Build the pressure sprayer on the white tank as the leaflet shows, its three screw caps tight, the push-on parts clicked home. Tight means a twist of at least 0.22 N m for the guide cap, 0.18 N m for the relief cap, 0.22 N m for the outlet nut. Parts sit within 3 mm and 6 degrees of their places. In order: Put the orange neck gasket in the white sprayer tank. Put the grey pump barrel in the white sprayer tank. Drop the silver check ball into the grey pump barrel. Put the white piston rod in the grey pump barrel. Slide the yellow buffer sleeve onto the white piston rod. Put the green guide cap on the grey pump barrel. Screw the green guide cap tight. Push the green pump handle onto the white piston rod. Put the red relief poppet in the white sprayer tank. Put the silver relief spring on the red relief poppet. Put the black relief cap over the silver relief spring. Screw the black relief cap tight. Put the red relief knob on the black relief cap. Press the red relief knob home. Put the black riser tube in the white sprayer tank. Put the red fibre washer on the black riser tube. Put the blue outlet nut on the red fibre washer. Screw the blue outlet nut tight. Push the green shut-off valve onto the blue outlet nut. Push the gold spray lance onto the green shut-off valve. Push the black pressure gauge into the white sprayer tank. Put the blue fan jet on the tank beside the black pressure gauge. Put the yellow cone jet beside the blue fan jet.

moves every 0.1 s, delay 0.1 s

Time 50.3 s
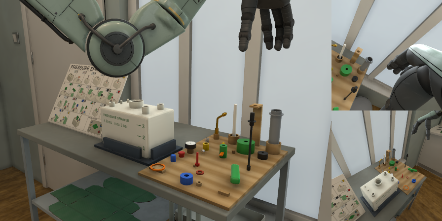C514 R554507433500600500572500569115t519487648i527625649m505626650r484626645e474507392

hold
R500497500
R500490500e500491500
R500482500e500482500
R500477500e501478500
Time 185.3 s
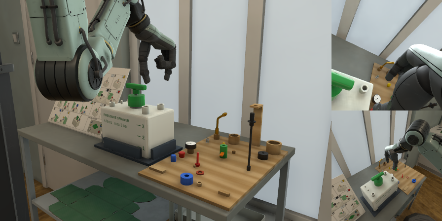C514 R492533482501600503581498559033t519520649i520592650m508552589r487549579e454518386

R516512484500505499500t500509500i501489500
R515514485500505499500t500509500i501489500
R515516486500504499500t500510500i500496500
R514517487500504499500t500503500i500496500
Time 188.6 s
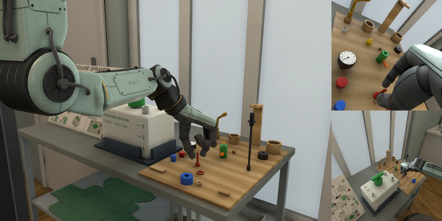C514 R521586456505600502595494531006t520538648i521573650m508553589r487548580e448519367

Rt500501500
R500500500501500499500t500504500i500497500
hold
R500500500500500500500t500504500i500496500
Rt499503500i500496500
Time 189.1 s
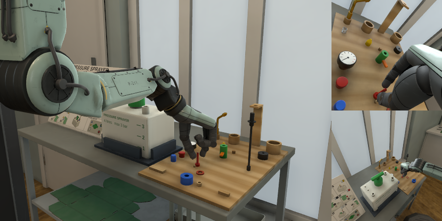C514 R521586456506600502595493531001t520542648i521571650m508553589r487548580e448519367

Rt499503500i500496500
Rt500503500i501496500
Rt500501500i500497500
Rt501502499i501497499r500500499
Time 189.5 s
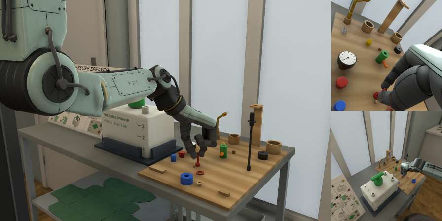C514 R521586456506600502595494531000t519544649i522567650m508553589r487548580e448519367

Rt501505498i501495498m500500496r500500496
R500500500
Rt501506498i501495498m500500496r500500496
Rm500500496r500500497
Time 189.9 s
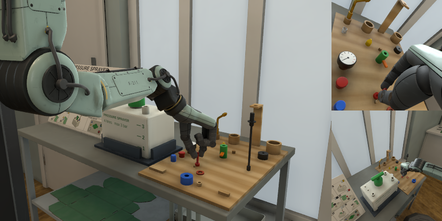C514 R521586456506600502595494531000t520545648i522566650m508553586r487548576e448519367

Rm500500496r500500497
R500498500t500505499m500500496r500501497
R499491500
R498481501m500500497r500501498
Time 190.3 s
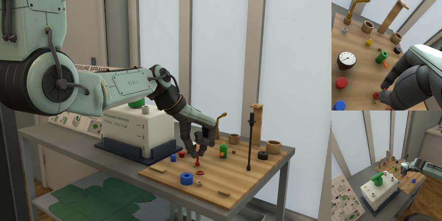C514 R521585456506600502595494531000t519545648i523566650m508553581r487549572e448519367

R493469504
R488460507t501506499i500495499m500501498r500501498
R483453509
R480450511
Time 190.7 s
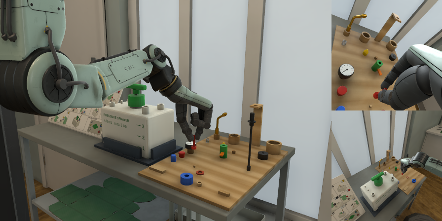C514 R518570458506600502595493531000t519545648i522567650m508554578r487550570e448519366

R477450514
R472452517
R465461520
R459470524
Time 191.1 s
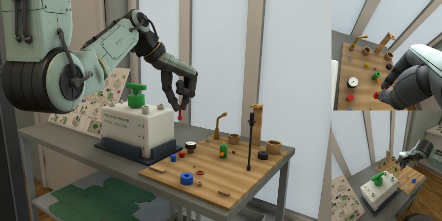C514 R504547465507600503595493531000t519545649i522567650m508554578r487550569e451519371

R455480526
R454488526
R461494522
R471498517
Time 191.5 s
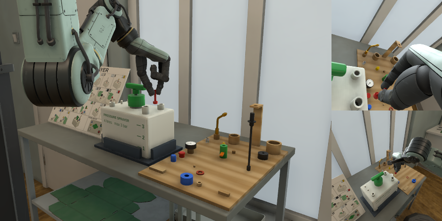C514 R487541475507600502595493531000t519545649i522567650m508554578r487550569e452519379

R485500509
hold
R500500500
hold
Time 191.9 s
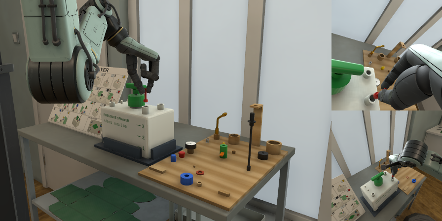C514 R482541478506600502595494531000t519545649i522567650m508554578r487550569e451519384

hold
R500505501500500501500
R500509501499500502500
R500509500
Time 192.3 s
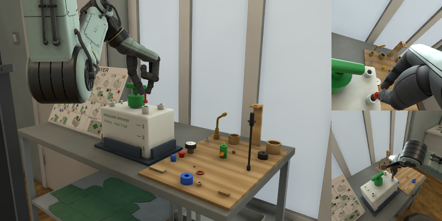C514 R481542478505600502595495531000t519545649i522567650m508554578r487550569e451519384

R500507500500500501500
R500507500
R500506500
R500504500
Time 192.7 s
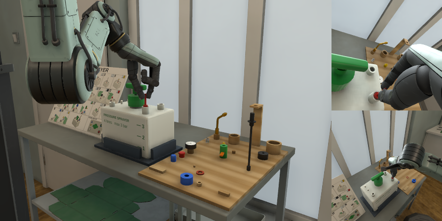C514 R481546478504600501595496531000t519545649i522567650m508554578r487550569e452519383

hold
hold
hold
R500505499
R500510499
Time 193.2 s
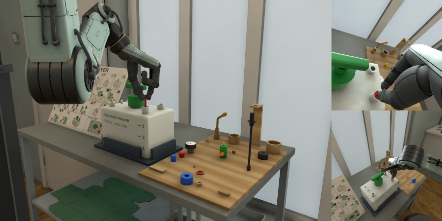C514 R481546478504600501595496531000t519545649i522567650m508554578r487550569e452519382

R500510500
R500507500
R500504500
hold
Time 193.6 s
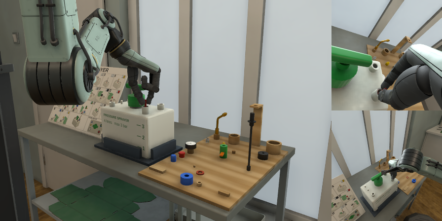C514 R481550478504600501595496531000t519545649i522567650m508554578r487550569e452519381

hold
Rt501503499i501497499
Rt500501500i500499500
Rt500499500i500501500
hold
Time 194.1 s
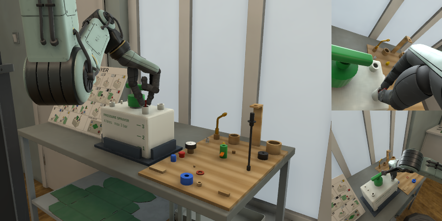C514 R481551478504600501595496531000t519545649i522567650m508554578r487550569e452519381

Rt500499500i500501500
Rt500499500i499502500
Rt500495500i499506500m500500501r500500501
Ri499505500m500499505r500499505
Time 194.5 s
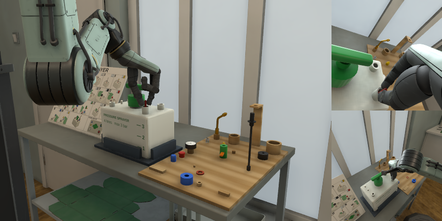C514 R481551478504600501595496531000t519543649i522569650m508554578r487550569e452519381

Rt501497500m500500505r500499507
Ri500501500m500501505r500499507
R500496500m500499506r500499505
R500488500
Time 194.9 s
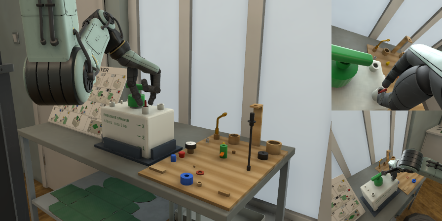C514 R481550478504600501595496531005t520539649i521573650m508554584r487549577e452519381

R500479500m500499504r500500502
R500473500r500500501
R500473500
R500477500m500500501
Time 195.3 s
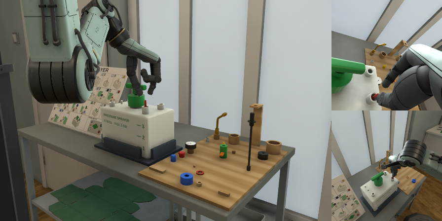C514 R481541478504600502595496531004t520539649i521573650m508552589r487549579e452519384

R500485500
R500494500
hold
hold
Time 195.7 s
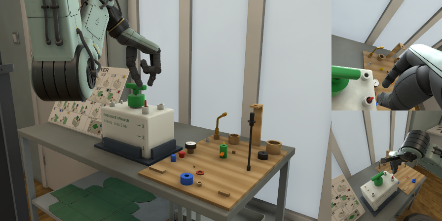C514 R481535478504600501595496531004t520539649i521573650m508552590r487548580e452518387

hold
Rt500495501i500508502m500500505
Rt499479503i501524503m499503523
Rt499461501i504538501m498528548
Rt500456498i508541497m499564552
Rt501468496i507528496m501566533
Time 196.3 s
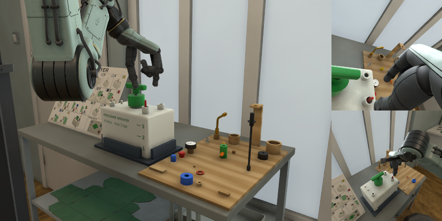C514 R481535478504600501595496531039t519519652i522597653m507557617r487548580e452518387

Ri506513497m502540509
Rm502517500
hold
R501500501t500501501i500498501m500498500
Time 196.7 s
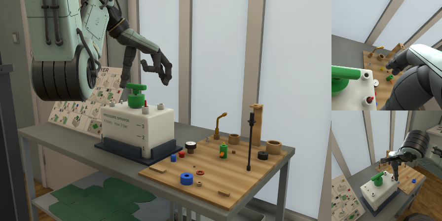C514 R481535478504600501595496531115t520487648i531624650m508621650r487548580e452518387

R508500504t500505501i500495500m500491499
R517500508t500509501i500492500m500489499
R522500511500501499500t500511501i500491500m500490500
R523501511t500509501i500490500m500490501
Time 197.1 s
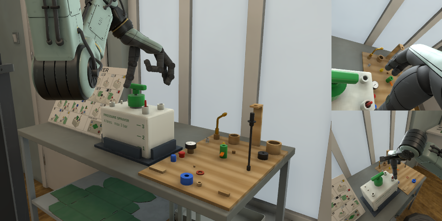C514 R486535481504600501595496531103t520493649i531617650m508614649r487548580e453518390

R523502511501501499500t500507499i500490500m500489501
R523502511t500505499i500490500m500489500
R523503511501501499500t500507499i500490500m500489500
R523504511500502499500t500509500i500489500m500489500
